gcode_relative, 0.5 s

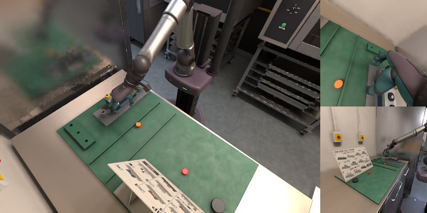R 576 -3 143, 5 -1 -100, 96 -28 5, 71, tips 15 4 124, 24 90 126, 6 90 126, -10 41 63, -22 40 57. Base. Camera 849 449 817, -47 -38 -79, -65 76 2

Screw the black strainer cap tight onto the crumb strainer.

G91 G1 X6.6 Y136.6 Z-13.6 A-0.5 B-2.0 C10.6 S70.7
M100 (ring) 0.0 -1.1 1.9
M100 (little) 0.2 0.0 1.1
